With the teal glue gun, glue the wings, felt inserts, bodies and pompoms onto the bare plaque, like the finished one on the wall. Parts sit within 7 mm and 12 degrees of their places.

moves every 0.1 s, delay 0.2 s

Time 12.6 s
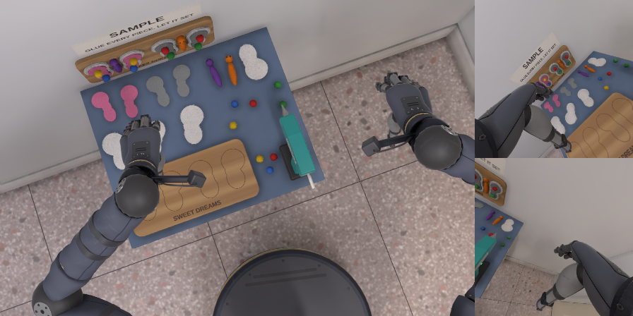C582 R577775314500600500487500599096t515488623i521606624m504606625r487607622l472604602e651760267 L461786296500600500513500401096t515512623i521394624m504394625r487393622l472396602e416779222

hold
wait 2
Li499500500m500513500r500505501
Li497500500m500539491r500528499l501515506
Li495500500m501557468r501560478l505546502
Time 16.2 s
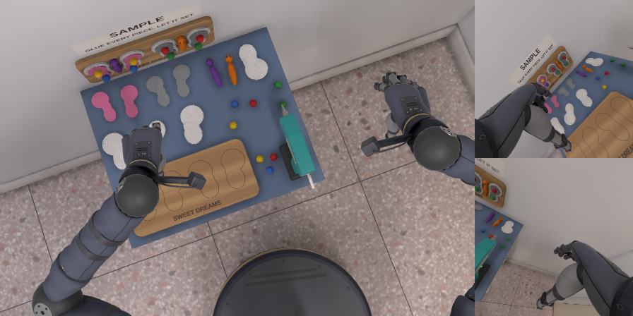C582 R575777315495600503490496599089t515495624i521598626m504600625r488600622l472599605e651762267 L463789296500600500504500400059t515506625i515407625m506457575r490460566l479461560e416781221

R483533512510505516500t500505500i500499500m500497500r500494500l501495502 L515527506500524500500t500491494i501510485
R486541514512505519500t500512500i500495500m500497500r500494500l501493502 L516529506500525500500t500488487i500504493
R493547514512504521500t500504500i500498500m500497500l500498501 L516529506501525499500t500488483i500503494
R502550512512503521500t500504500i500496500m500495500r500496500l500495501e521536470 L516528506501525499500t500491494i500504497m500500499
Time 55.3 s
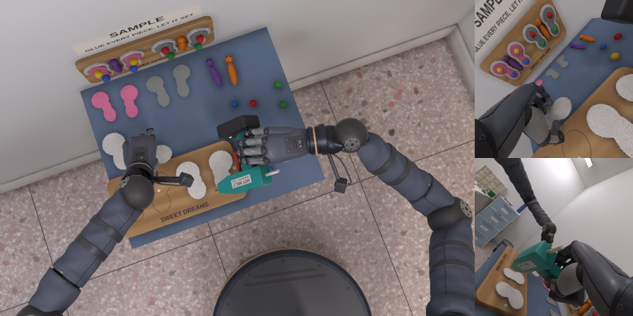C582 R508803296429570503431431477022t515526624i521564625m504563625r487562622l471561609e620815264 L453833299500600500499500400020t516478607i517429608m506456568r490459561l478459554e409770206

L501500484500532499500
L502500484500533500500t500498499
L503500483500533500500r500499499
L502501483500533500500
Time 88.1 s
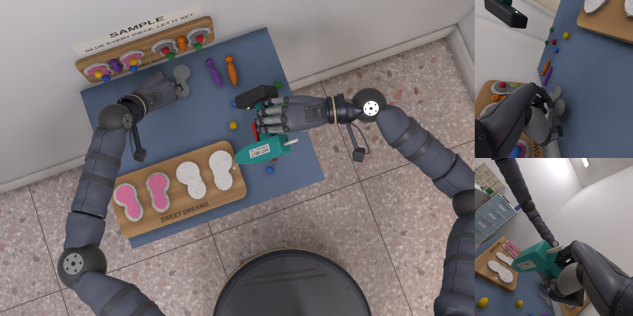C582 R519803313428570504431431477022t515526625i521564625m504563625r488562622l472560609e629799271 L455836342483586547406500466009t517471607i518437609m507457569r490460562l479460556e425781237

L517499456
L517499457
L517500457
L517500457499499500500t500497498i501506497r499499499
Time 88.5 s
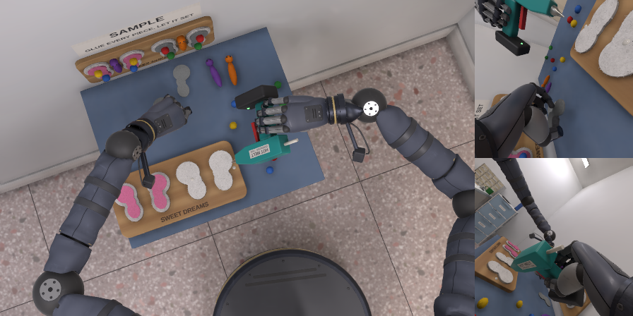C582 R518803313428570504431431477022t515526625i521564625m504563625r488562622l472560609e629799271 L462832323483586548406500466009t518471607i518437609m507457568r491459561l479460555e415775221

L517500457m500499499l500499499
L517501457t500496498i501507497m500499498r499499498l500499498
L517502456t500497498i501506497
L515506461
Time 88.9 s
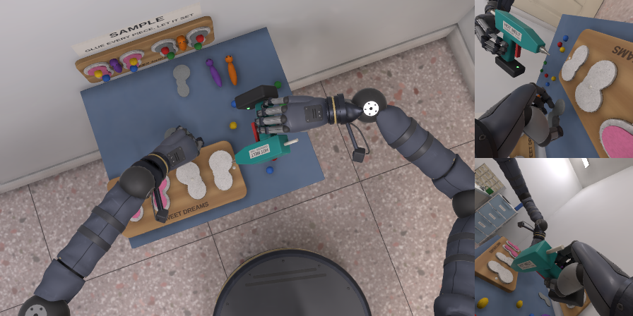C582 R519803313428570504431431477022t515526625i521564625m504563625r488562622l472560609e629799271 L470832304482586547406500465009t518471607i518437609m507456567r490459560l479459554e410773210

L512512469
L508512480
L504506491t499498499i501505498m500500501r500500501l501501501
hold
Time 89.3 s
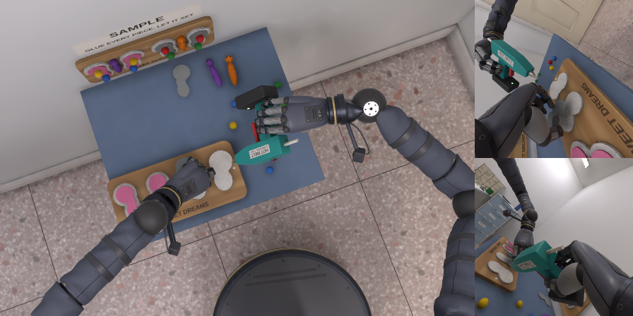C582 R519803313428570504431431477022t515526625i521564625m504563625r488562622l472560609e629799271 L476836289482587547406500465009t518471607i518437609m507456566r490458558l478459553e409774203

Lm500500502
L500500500r500500501l500500501
L500503500
L500508500500502500500
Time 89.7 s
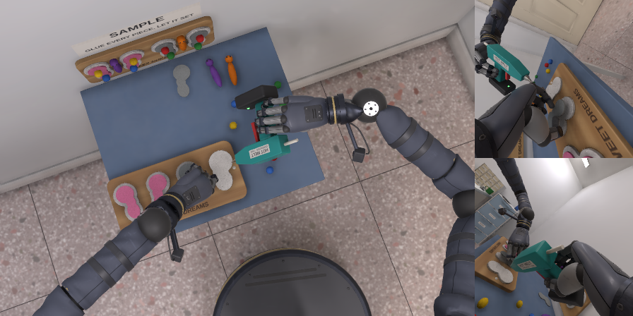C582 R519803313428570504431431477022t515526625i521564625m504563625r488562622l472560609e629799271 L476836288482587547406500465009t517471608i518438609m507456567r490459559l479460554e409774203

L499509500t500499499i500503499
L500505500t501500500i500501500
L500502499t500502500i500498500
Lt500503501i500497500
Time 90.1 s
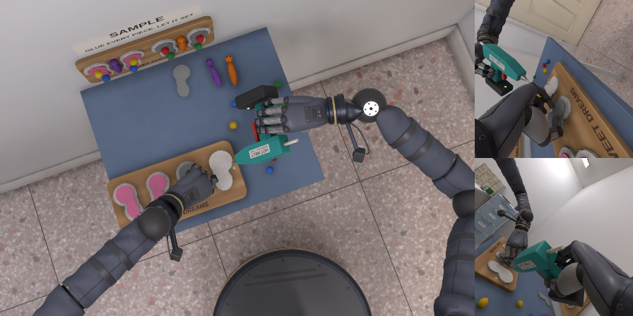C582 R518803313428570504431431477022t515526625i521564625m504563625r488562622l472560609e629799271 L476839288483587547406500467009t517471608i518438609m507456568r490459560l478460555e409775203

Lt499505500i499495500
L500500500t499506501i499492500m500500501r500500501l500501501
Lt500506500i499493499m500501504r500500502l500500502
Lt500504499m500501505r500500503
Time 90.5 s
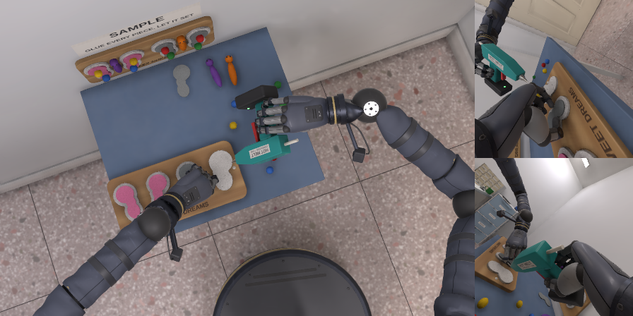C582 R519803313428570504431431477022t515526625i521564625m504563625r488562622l472560609e629799271 L476840287483587547406500467014t517475608i517434608m507456568r490459560l478460555e409775203

R499500499 L500496500t500501498i500499499l501500502
R498503498 L500488499t500497499i500501500m500500503r500500502
R497506497 L501486505498500499500t500497499i500502499r500501503l501501502
R496507497 L503491516492500497500t500498500i500501500l500501502e504496520
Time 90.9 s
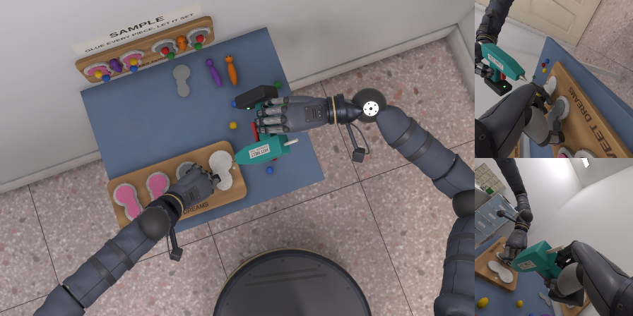C582 R518803313428570504431431477022t515526625i521564625m504563625r488562622l472560609e629800271 L476839288483587547406500467021t517479606i517429607m507457573r490459563l478460557e409774203

R495507498 L504496524488500496500t500499500i500502500r500501501e508495532
R495507499 L504497527487500496500t500500501i500500501r500500501l500500501e509498532
R496507498 L505497526487500495500
R495506497 L508497524487499495500t500501500i500499500
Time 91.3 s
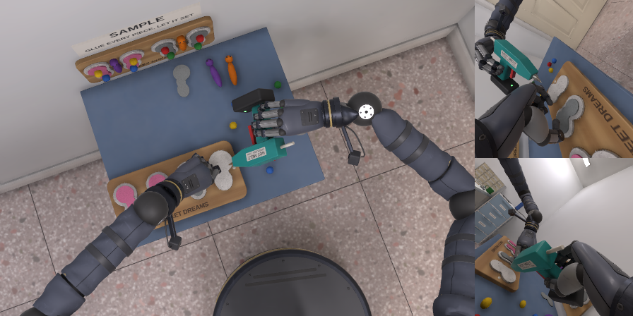C582 R516807312428570504431431477022t515526625i521564625m504563625r488562622l472560609e627802270 L477835295487593536406500467017t517476606i517431607m507457574r490460565l478461559e411773214

R495506497 L512497521487499495500
R495506498 L516498518487500495500
R495506498 L520499513488500496500
R494505498501499501500 L522499508488499496500
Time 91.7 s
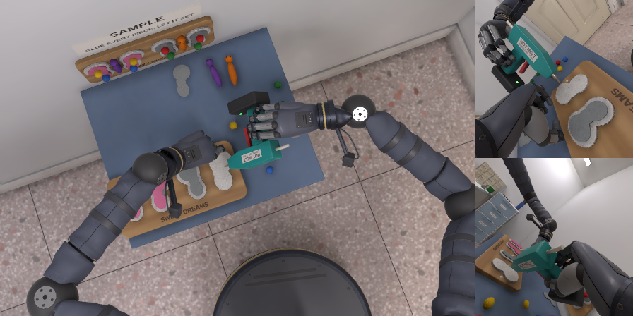C582 R514810311428570504431431477022t515526625i521564625m504563625r488562622l472560609e626804270 L482835304495599516406500466018t517477606i517430608m507457574r490460566l478461559e418775228

R495504498 L521495505490499497500
Rt500534486r500497499l500499500 L518490504495500498500
L513488502e505493508
L508491501
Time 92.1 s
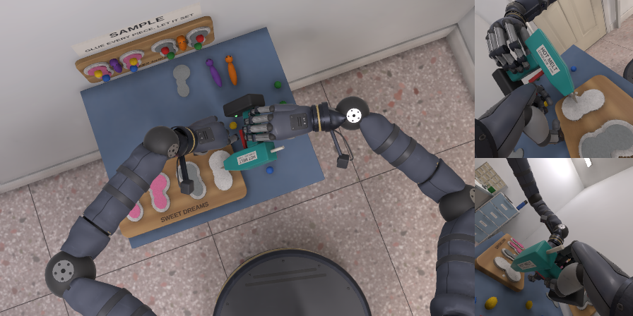C582 R511813311428569504432431476022t515526625i521564625m504563625r488562622l472560609e624805270 L491833307500600500406500466018t517477606i517430608m507457574r490460566l478461559e424775237

L505494500
Li499497500
hold
Li499496500
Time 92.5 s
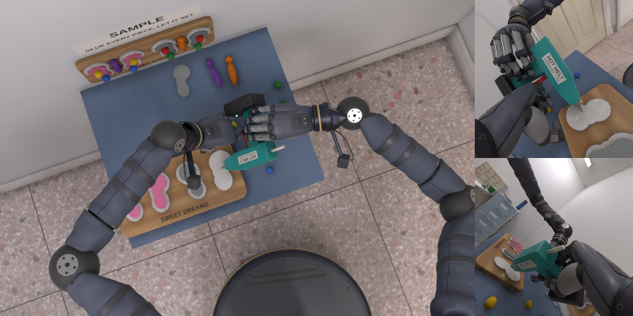C582 R512812311428569504432431476022t516526624i521564625m504563625r488562622l472560609e624805270 L493831308500600499406500466018t517477606i517432607m507457574r490460566l478461559e425774238

hold
R505495498 L499499499
R516484498 L493502498i499496501
R524479492e525488497 L486502507504500501500
R527479483 L480502522509501504500i500501500
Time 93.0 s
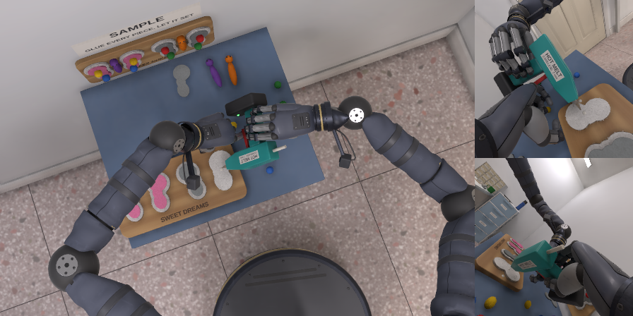C582 R515810311428569504432431476022t516527624i521564625m504563625r488562622l472560609e627804269 L492832308501600500406500466019t517477606i517428608m507457574r490460566l478461559e424774237

R524485474 L478500535512502505500
R520491469 L477500543513502505500
R518495466501500500500 L475501545513501504500e511502513
R516497464 L474501545513501504500
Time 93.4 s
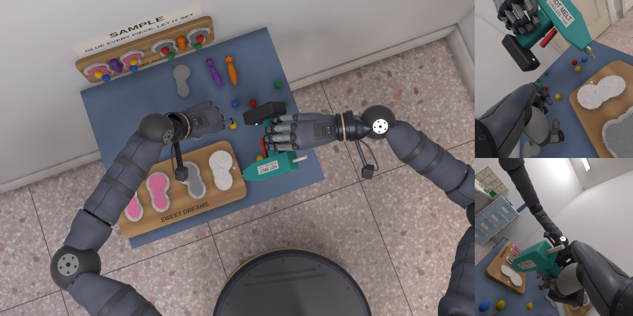C582 R525804301428569504432431476022t516527624i521564625m504563625r488562622l472560609e640801264 L482832322495599515405500468019t517477606i517429608m507457574r490460566l478461559e426776239

R512497472e521496486 L475502545514502505500
R506498486500500501500e511496493 L476507545514502505500
L479514538514501504500
L485522526514501504500
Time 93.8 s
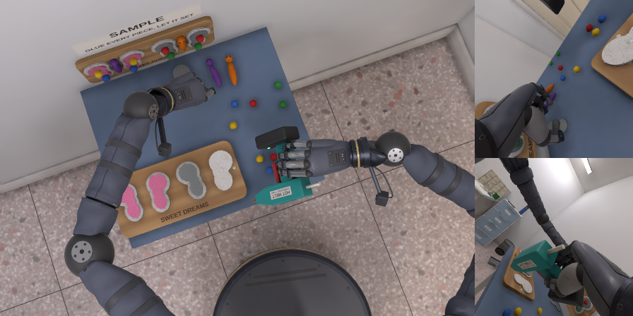C582 R530803289428569506432431476022t516527624i521564625m504563625r488562622l472560609e649799259 L471833343489593534405500470019t517477606i517429608m507457574r490460566l478461559e433778246

L492519513511501504500
L497509504
L500501500502500501500
hold
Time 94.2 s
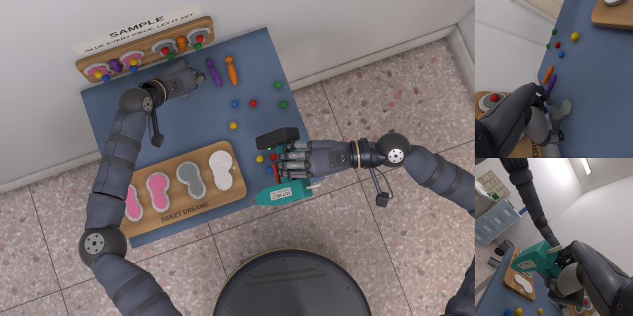C582 R530803290428569505432431476022t516527624i521564625m504563625r488562622l472560609e649799259 L467840350486587547404500472019t517477606i517429608m507457574r490460566l478461559e436784247

hold
L500507499
L500513499500501499500t501496500i501504500
L501511500t501495500i501505500
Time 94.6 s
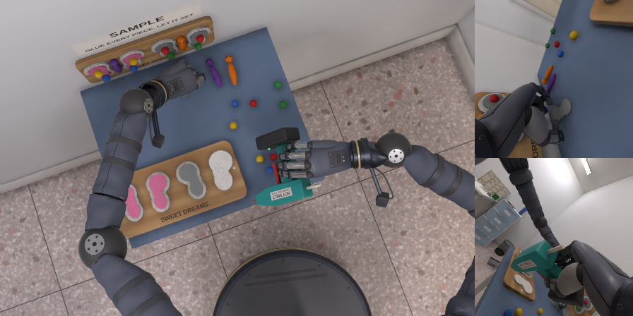C582 R530803290428569505432431476022t516527624i521564625m504563625r488562622l472560609e649799259 L467841350485587548404500471019t517477606i517429608m507457574r490460566l478461559e436785247

L501505500i501505500
Li500505500
Li500505500
Lt500498500i500505500
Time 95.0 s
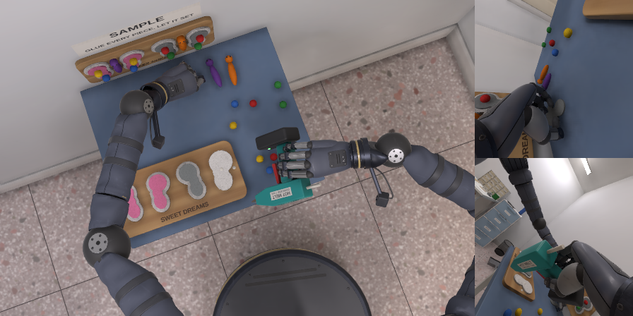C582 R530803290428569505432431476022t516527624i521564625m504563625r488562622l472560609e649799259 L467844351487587548404501472011t518472606i518435608m507457574r490460566l478461559e437787247

Lt500497500i501505500
Lt500501500i500501500
Lt500498498i500503498m500500499r500500499l501500499
L499496500t500497498m500500497r500500497l501500497
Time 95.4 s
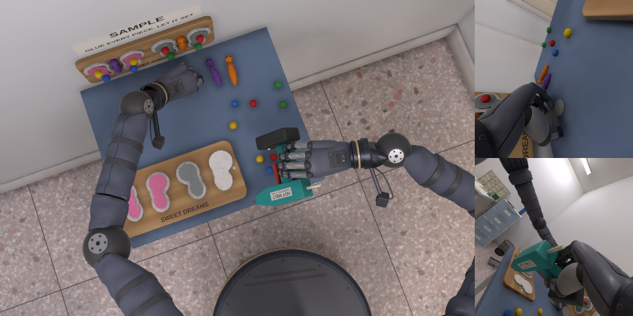C582 R530803290428569505432431476022t516527624i521564625m504563625r488562622l472560609e649799259 L467844350487587548404501472009t517472607i518438608m507457574r490460566l478461559e437787247

L500488500t501495498i501504498
L503478495501499500500i501505498m500500497r500500497
L506470487t500497498m500500497r500500497l500500498e482480490
L510473476500499500500i501505498m500500497l500500498
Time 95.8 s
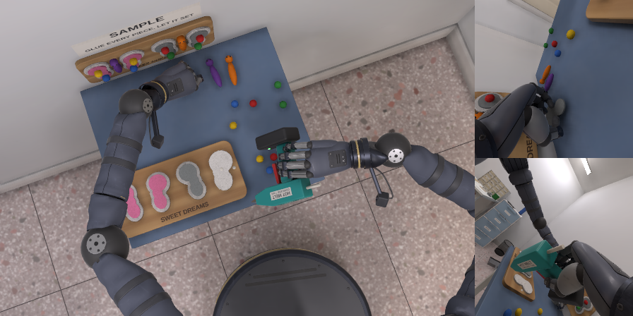C582 R530803290428569505432431476022t516527624i521564625m504563625r488562622l472560609e649800259 L467839350486587548404501472009t518471607i518437608m507457571r490460563l479461557e435784246

Rt499533487l502499499 L515485465t499499499i501504499m500500497r500500497l500499498
L518496458499499500500r500499498
L519499456i500504498
Rl500497499 L520499456500499500500i500504498r500499500
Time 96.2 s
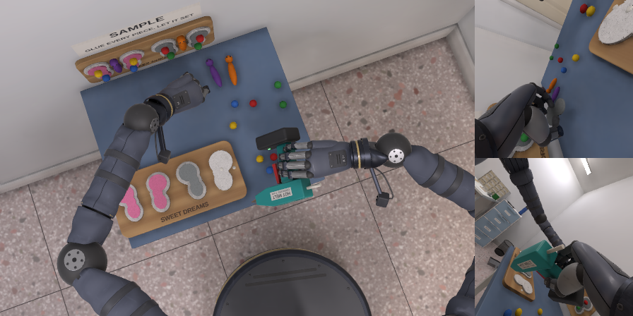C582 R530803290428569505432431476022t516527624i521564625m504563625r488562622l472560609e649799259 L472832338485586548404500471009t518471607i518437609m507456568r490460560l479460555e427778240

L520499456t500498499e484491478
L520500456i501505498
L520500456t500497498m500499499r500499499
L520501456499499500500i501506497l500499499
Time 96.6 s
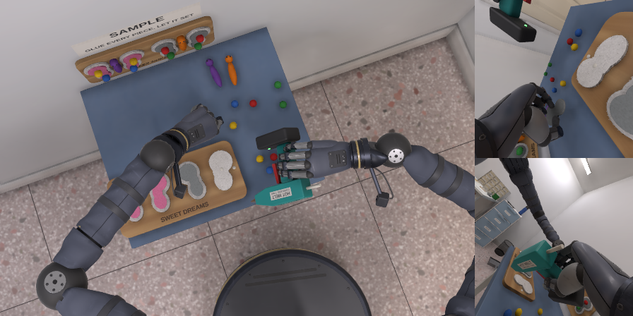C582 R530803290428569505432431476022t516527624i521564625m504563625r488562622l472559608e649800259 L482832317484586548405500469009t518471607i518437608m507457567r490459560l479460554e418774227

L519502457m500499498r500499498l500499498
L517506461500499499500
L514512469500499499500i501505497
L509512480t499498498i501504498
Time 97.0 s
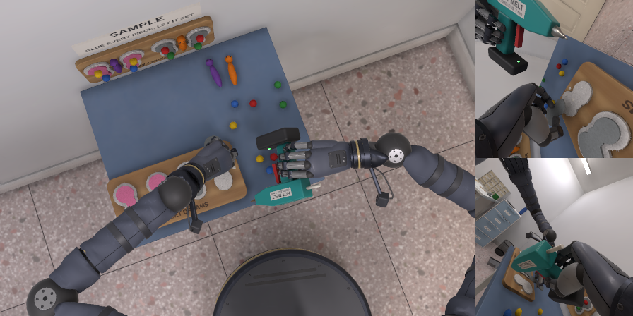C582 R530803290428569505432431476022t516527624i521564625m504563625r488562622l472559608e649800259 L490833299484586548405500468009t518471607i518437608m507455565r490458558l478459553e414776220

L504506492m500500501l500500501
L501502498m500501502r500501501
Lt500499499r500501502l501501502
hold
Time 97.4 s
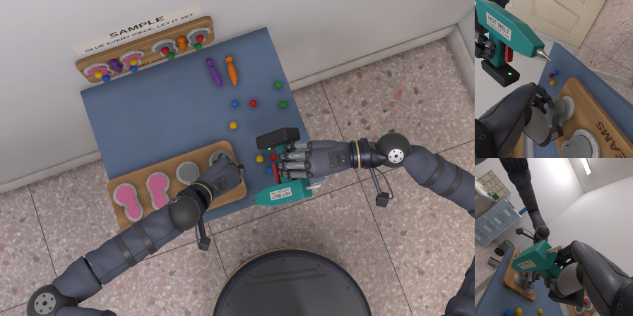C582 R530803290428569505432431476022t516527624i521564625m504563625r488562622l472559608e649800259 L492837294484586548405501468009t518471607i518437608m507455566r490458558l478459553e414778218

hold
hold
L499500500
hold
hold
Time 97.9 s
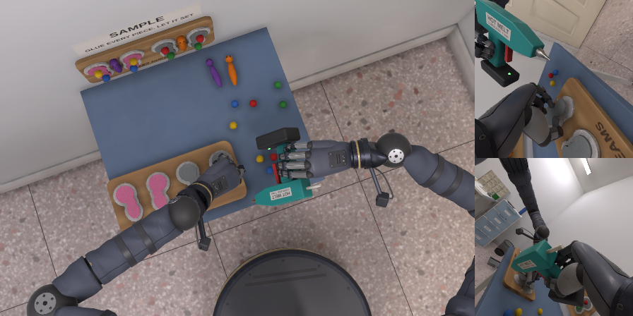C582 R530803290428569505432431476022t516527624i521564625m504563625r488562622l472559608e649800259 L492837293484587548405501468009t518471607i518437608m507456567r490459560l479460554e414778218

hold
L500504500
L500509500i500503499m500500501
L500508499t500499500i500501500
Rt498534487i499484494l500499500 L500504499t500501500i500499500m500500499
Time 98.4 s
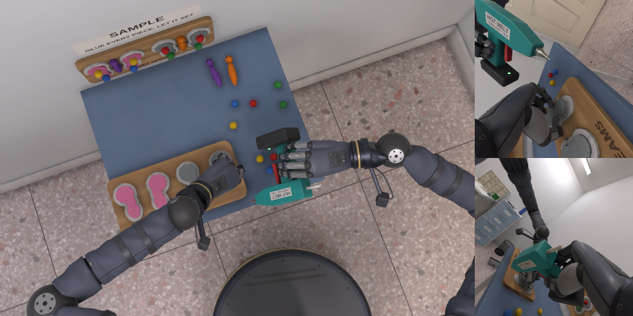C582 R530803290428569505432431476022t516527624i521564625m504563625r488562622l472559608e649800259 L492838294484587548405501468009t518471607i518437608m507456567r490459560l479460554e414779218

Lt500503500i500498500m500500499
Lt500505501i500496500
Lt500505501i500495500
Lt499505500i499493500m500500504r500500502l500500502
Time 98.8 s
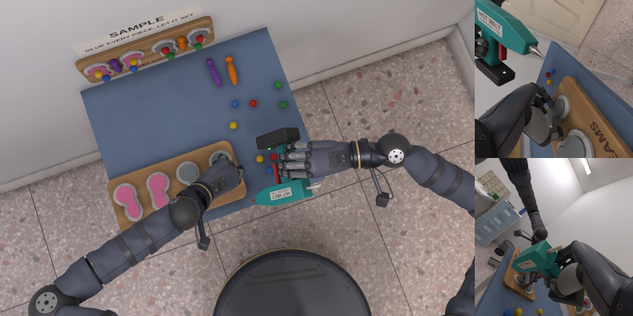C582 R530803290428569505432431476022t515527624i520564625m504563625r488562622l472560609e649800259 L492840294484586548405501468011t518473607i518436608m507456567r490459560l479460554e414780218

L500500500i499494500m500500505r500502503l500501504
R497499500 L500499500t499503499m500500506r500502503l500501504
R484500501 L500492500500500501500t500500499i499497500r500501503
R468500503 L497486500499500500500t500496500i500502500m499500503r500499503l500500502
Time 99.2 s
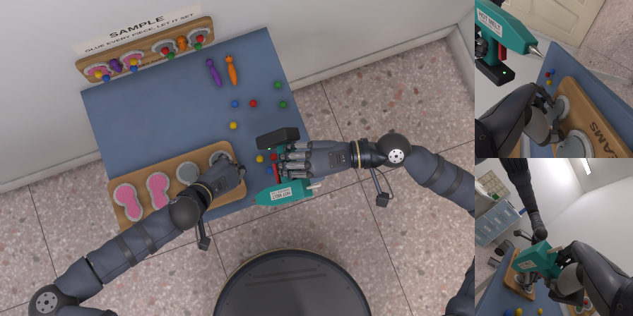C582 R530803290428569505432431476022t515526624i520564625m504563625r488562622l471560609e649800259 L492840293484587547405500468020t517478607i517430608m507456571r491460562l479461557e414780218

R458501504 L482489499494500498500t500498500i500503499m499500501l500500501
R454501504e463499522 L465496499489499497500t500498500i500503500
R453501503e462497521 L456499498487499496500i500501499
R453501503e460497519 L454499498487499495500t500497499i500503499m500500498r499500498l500500498
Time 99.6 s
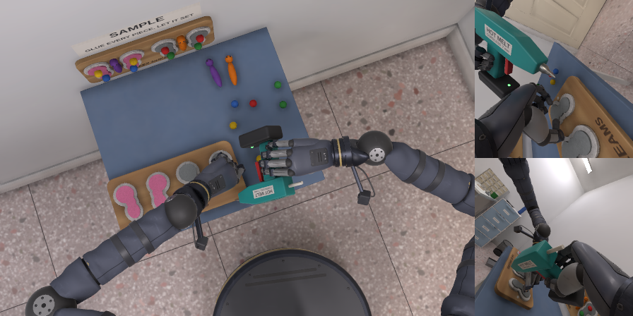C582 R516804291428569505432431476022t515526624i520564625m504563625r488562622l471560609e635801267 L487836293485590542405500467017t517476606i517430608m506457574r491459566l479461559e412774214

R453502504500500500500e458498516 L454499498487499495500t500501500i500501500m501500500r499500500l501500500
R453502505e457498513 L454499498487500495500t500499500i500503500m500500499r500500499l500500499
R454502504 L454499497487500495500i500500501m500500502r500500502l500500501
R454503503 L455499497487500495500i500502500m500500501r500500501
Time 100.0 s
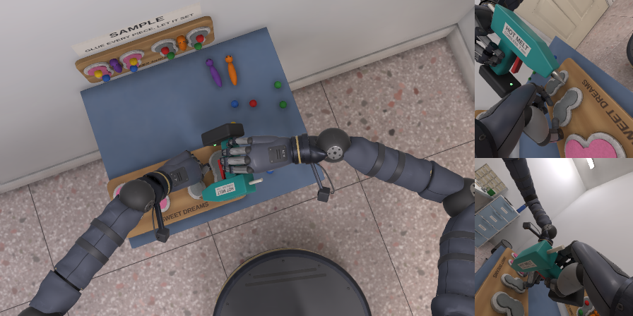C582 R495805293428569504432431475022t515526624i520564625m504563625r488562622l471560609e617800274 L467836292491597524406500466015t517475606i517432607m506457573r490459565l479461559e409771207

R455508502 L457499498487500496500i500499500
R458513500 L462500499488500496500
R465517498501500500500e465507495 L478499499492500497500
R475516497e474506495 L494498499
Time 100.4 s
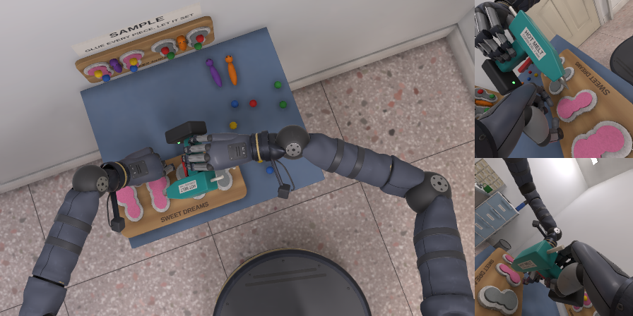C582 R474809294428570504432431476022t515527624i520564625m504563625r488562622l471560609e597802275 L447836290498600505406500466014t517474606i517433607m506457574r490460566l478461559e409772208

R488510498 L507493501e500494502
R497502499 L513488502
L511489502
R501499499 L508493501
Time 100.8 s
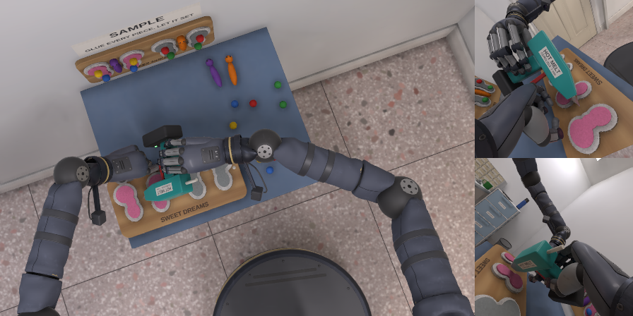C582 R465815293428570504432431475022t515526624i520564625m504563625r488562622l471560609e590804273 L445834290500600500406500466014t517474606i517433607m506457574r490460566l478461559e410770209

L505496501
Li500498501l501500500
hold
hold
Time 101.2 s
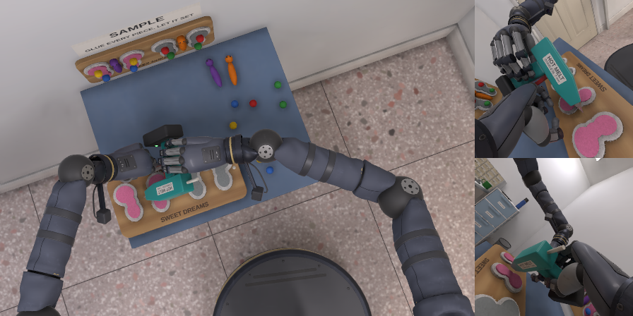C582 R465814293428570505432431475022t515526625i520564625m504563625r488562622l471560609e590804274 L447832290500600499406500466013t517474606i517434608m506457574r490460566l479461559e410770209

R512490501 L497500499i500497500
R527480502 L493503500501500501500
R541477501e540488507 L503500513506497503500i499498500
R549480499e548489504 L517496527510494505500i500501500
R553487497e551495498 L525495536513493506500i500501500
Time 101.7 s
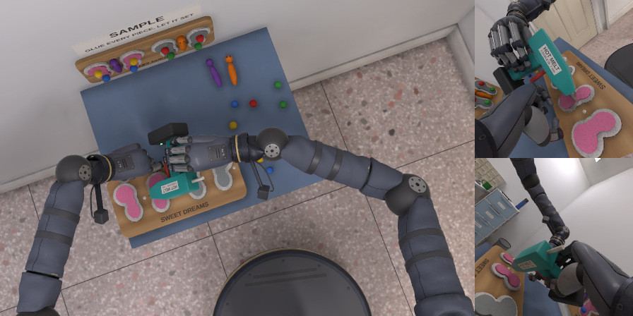C582 R471810294428570505432431475022t515526625i520564625m504563625r488562622l471560609e596802275 L445833290500600500406500466014t517474606i517432608m506457574r490460566l479461559e410770209

R554494494e551500492 L527498539514492506500
R554496493e551501487 L527500540514492506500
R554496492e549502483 L527501540513492507500
R554496493e547502480 L527501540513492508500
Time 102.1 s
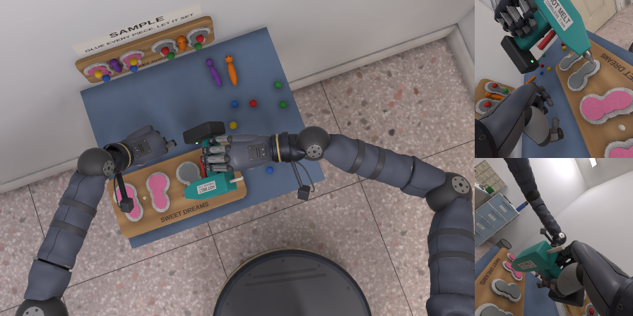C582 R495805292428569505432431475022t515526625i520564625m504563625r488562622l471560609e623799273 L455832308490598519411500455014t517474606i517432608m506457574r490460566l479461559e413770218

R554497493e546501477 L528501540513492508500
R549497494e540499477 L528500540513492508500
R540497494 L528500541514492509500e523508533
R523497496 L528501541513492509500
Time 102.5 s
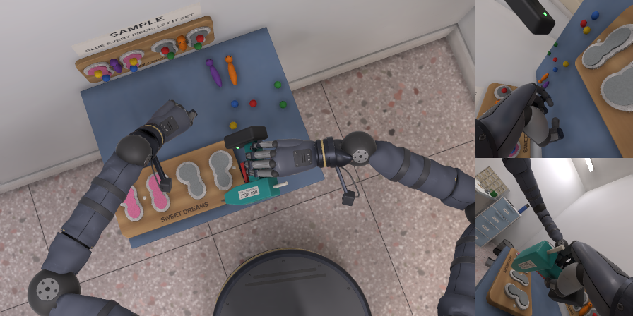C582 R516804290428569505432431475022t515526625i520564625m504563625r488562622l471560609e638800266 L465832324478592533416499446014t517474606i517432608m506457574r490460566l479461559e418770229

R508499499 L527503541512491509500
L526505541512491510500
L525508540512492510500
L521514531512492510500
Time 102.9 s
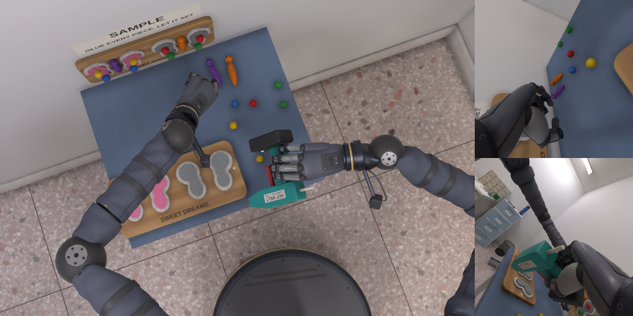C582 R526803288428570505432431475022t515526625i520564625m504563625r488562622l471560609e647799261 L478832345460579546424499435014t517474606i517432608m506457574r490460566l479461559e434776247

L516518521510493509500
L508513511506496506500
L501505503
hold
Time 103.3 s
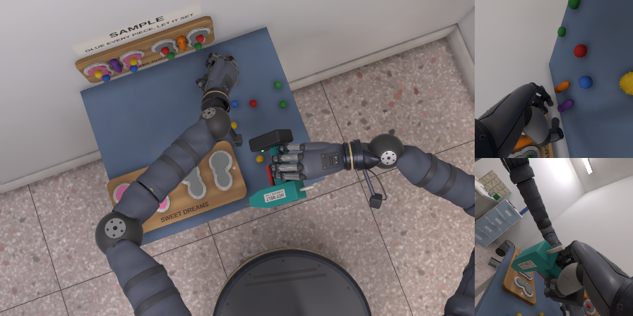C582 R527803289428570504432431475022t515526625i520564625m504563625r488562622l471560609e647799261 L486838357445566552431500427014t517474606i517432608m506457574r490460566l479461559e447785255

hold
L498505506
L495509512
L495509514
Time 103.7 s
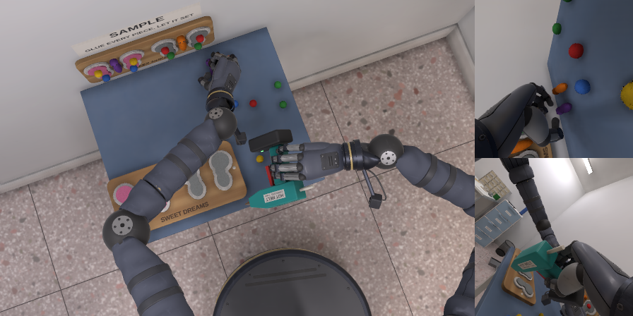C582 R526803288428570504432431475022t515526625i520564625m504563625r488562622l471560609e647799261 L486838358444565552432500427014t517474606i517432608m506457574r490460566l479461559e448786255

L495507512t501496500i501504500
L498504506501500501500i501505500
L499502501t501496500i501505500
Li500505500
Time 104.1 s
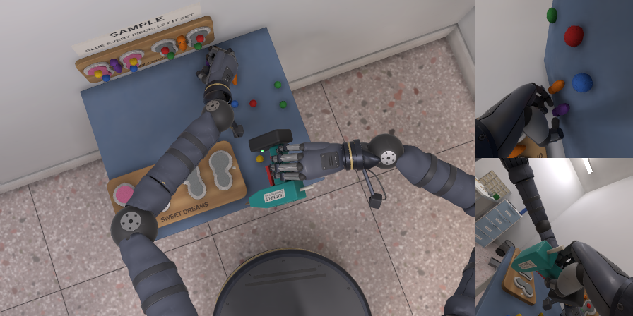C582 R526803289428570504432431475022t515526625i520564625m504563625r488562622l471560609e647799261 L484842363444565552432500427013t517473606i517433608m506457574r490460566l479461559e451787257

Lt500498500i500505500
Li500505500
Lt500497500i501505500
Lt500499499i500502498
